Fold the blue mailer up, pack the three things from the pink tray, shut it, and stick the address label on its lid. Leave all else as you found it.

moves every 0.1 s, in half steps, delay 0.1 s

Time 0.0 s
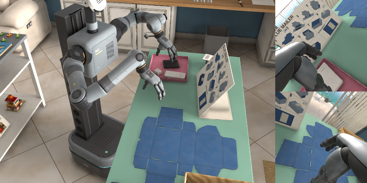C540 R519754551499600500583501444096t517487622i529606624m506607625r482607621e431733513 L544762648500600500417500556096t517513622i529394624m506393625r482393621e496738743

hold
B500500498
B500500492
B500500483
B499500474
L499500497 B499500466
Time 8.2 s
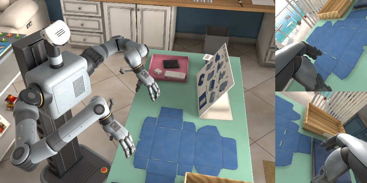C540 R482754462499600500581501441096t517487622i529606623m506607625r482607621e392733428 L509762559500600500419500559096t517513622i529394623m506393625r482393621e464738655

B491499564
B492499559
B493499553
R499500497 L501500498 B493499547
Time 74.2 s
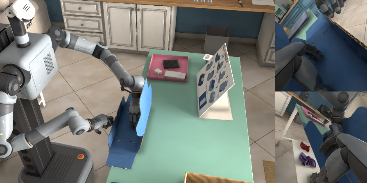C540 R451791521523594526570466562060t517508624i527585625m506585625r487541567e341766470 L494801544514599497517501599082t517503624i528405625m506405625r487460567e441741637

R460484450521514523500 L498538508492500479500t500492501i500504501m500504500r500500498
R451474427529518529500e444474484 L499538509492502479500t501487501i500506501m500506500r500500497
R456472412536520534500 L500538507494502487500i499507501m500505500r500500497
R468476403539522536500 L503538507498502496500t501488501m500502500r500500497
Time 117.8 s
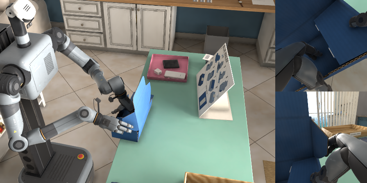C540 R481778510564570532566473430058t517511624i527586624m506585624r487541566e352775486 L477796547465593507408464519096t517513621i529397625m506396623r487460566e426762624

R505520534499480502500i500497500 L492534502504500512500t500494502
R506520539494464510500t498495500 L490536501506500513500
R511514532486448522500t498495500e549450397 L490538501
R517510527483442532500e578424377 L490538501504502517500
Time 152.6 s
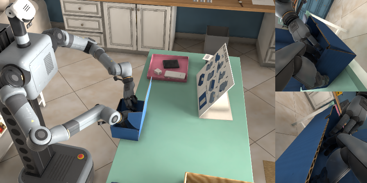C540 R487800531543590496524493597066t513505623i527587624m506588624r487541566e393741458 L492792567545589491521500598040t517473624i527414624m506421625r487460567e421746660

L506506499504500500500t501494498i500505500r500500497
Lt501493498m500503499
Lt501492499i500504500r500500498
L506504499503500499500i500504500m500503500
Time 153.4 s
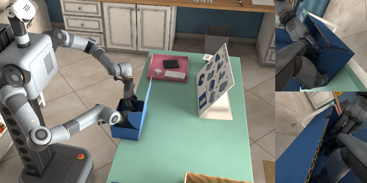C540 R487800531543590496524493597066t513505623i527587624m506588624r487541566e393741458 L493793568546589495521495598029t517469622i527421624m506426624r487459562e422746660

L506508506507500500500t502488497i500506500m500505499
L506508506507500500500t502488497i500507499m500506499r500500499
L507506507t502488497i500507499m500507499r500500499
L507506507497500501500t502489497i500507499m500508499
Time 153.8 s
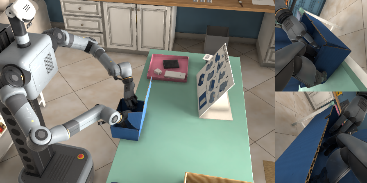C540 R487800531543590496524493597066t513505623i527587624m506588624r487541566e393741458 L493793569546589499521491597019t517463621i526425624m506429623r487459561e422745660

L506506509489500503500t502488496i500508499m500509498r500500499
L508506510486500503500t502488495i500508498m500510497r500499498
L510506511485500505500t502487495i499509498m500511496
L509504512485500505500t502487495i499510498m500512496
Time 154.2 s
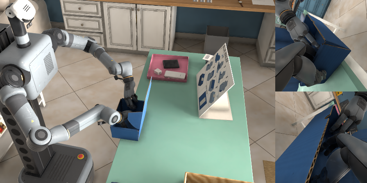C540 R487800531543590496525493597065t513506623i527587624m506588624r487541566e392741458 L493793570545589492521498598015t517459621i526427624m506430624r487458559e421745662

L509504512486498503500t503487495m500513496
L510504511t503487495i499510498m500514495e494492510
L508502510t503487495i499511498m500515495
Lt503487494m500516494r500500499
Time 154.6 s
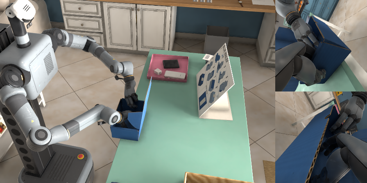C540 R487800531543590496525493597065t513506623i527588624m506588624r487541566e392741458 L493794571543589485521506598011t517456620i526428624m506430624r487458558e419745663

Lt503486494i499512497m500517493
Lt503485494m500517494
Lt503484493i499511497m500517493
L507502504t503485493m500515494r500500499
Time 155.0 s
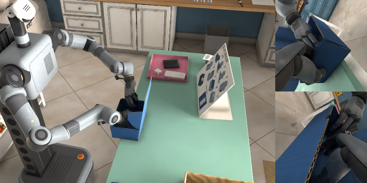C540 R487800531543590496524493597065t513506623i527588624m506588624r487541566e392741458 L493794571543589485521506598004t517454620i525434623m506433624r487458558e419744664

L506504501504500500500i499509498m500516494
L505504496513500498500
L504504493515500498500
L504504493515500498500t504483493i499509498
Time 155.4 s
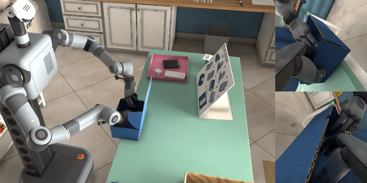C540 R487800531543590496524493597066t513506623i527587624m506588624r487541566e393741458 L493794571544589489521502598004t517455620i525434623m506434624r486458557e420744663

L504506493515500498500t504482492
L504506493513498498500
R497542493 L505506496502498501500t504479490i499509497
L506506501492500502500
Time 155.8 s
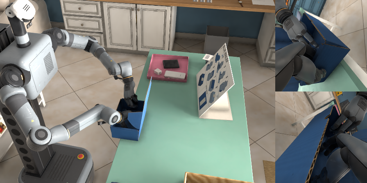C540 R487800531543590496524493597066t513505623i527587624m506588624r487541566e393741458 L493793570546589499521491597004t517457622i525436623m506437623r486458557e422744661

L507506504486500503500
L507506507485500505500
L509506508485500505500
L508506510486500503500t504480491m500514494
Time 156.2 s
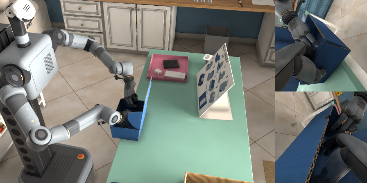C540 R487800531543590496524493597066t513506623i527587624m506588624r487541566e392741458 L493793571544589489521501598004t517456621i525435623m506435624r486458557e421744663

L508504510490498501500
Lt504482492i499510497m500516493
hold
hold
L507504500502500501500t502491497i500506499m500509497
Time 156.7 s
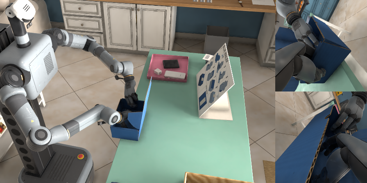C540 R487800531543590496525493597065t513506623i527588624m506588624r487541566e392741458 L493793571543589484521507597004t517454621i525434624m506434624r486458557e419744664

L507504497t500500499i500501500m500501500
L506504494503498499500t500500499i500499500m500499500
L505504491t500499500m500500499
L505504491502500501500t500498500i500501500m500501500
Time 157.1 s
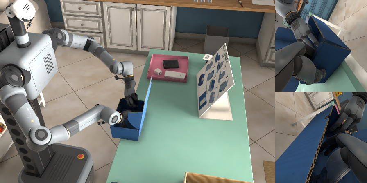C540 R487800531543590496524493597066t513506623i527587624m506588624r487541566e392741458 L493793571544589486521505598008t517457621i525433624m506433625r486458557e419744663

Lm500501500
hold
Lt501496499
L506506494t501495498
L506512494m500501500
L505518496t501494498
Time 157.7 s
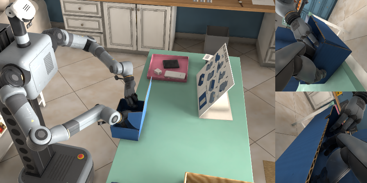C540 R487800531543590496524493597066t513505623i527587624m506588624r487541566e393741458 L493793570544589487521505598008t516458622i525434624m506433625r486458557e420744663

L505522496t501493498
L505526496t501493497
L504532498t502492497
L504536498t502491497i500502500
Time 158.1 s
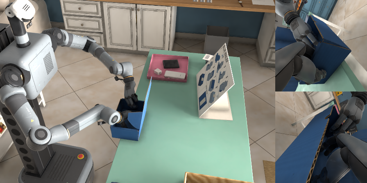C540 R487800531543590496524493597066t513505623i527587624m506588624r487541566e393741458 L493794570545588486521505598008t516458622i525434624m506434625r486457556e419745663

L504540498t502490497i500503500
L504540498t502489496i500504499m500501500
R499542494 L504542500m500502500
L504544500t502487495i500503499m500503500r500501501
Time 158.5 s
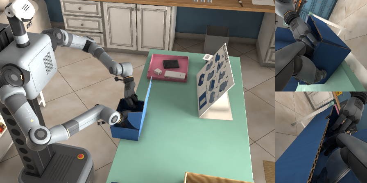C540 R487800531543590496525493597066t513506623i527587624m506588624r487541566e393741459 L493795570546587485521505598007t516459622i525437624m506435625r486457556e419745662

Li500503500m500503500
Lt503486495
Lt503485494i500504499m500503499r500501502
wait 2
L503538499t502492495i500497499m500496499r500500503
L503532499t502507498i501488500m500489499r500503505
L503524499t502517500i502482501m500484499r500501509
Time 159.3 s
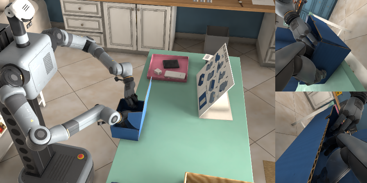C540 R487800531543590496525493597066t513505623i527587624m506588624r487541566e393741459 L493795570546587485521506598006t516459622i525437624m506436625r487458557e419745663

L503518499t502527501i502481501m500484500r500501509
L506512499t500524502i501490501r500500509
L503500499t499515501i500497500r500500508
L487464502m500499501r500499509
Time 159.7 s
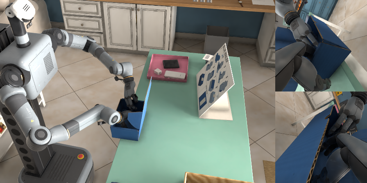C540 R487800531543590496525493597066t513506623i527587624m506588624r487541566e392741458 L493794570545588485521506598049t519483622i527417625m506418624r487461564e419745663

L472422507500498504500t499502501r500497507
L471404517497486517500r500499499
L482410529492472533500r500500495
L499422539486456550500
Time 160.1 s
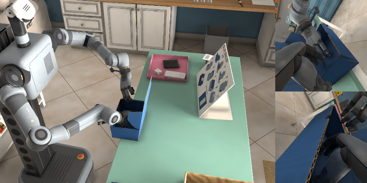C540 R487800531543590496525493597065t513506623i527587624m506588624r487541566e392741458 L487778573538592487513508599056t517489624i527417625m506417625r487459571e418739668

L511434544480446563500
L519442545478440566500
L526442542477438568500
L543440526474440566500
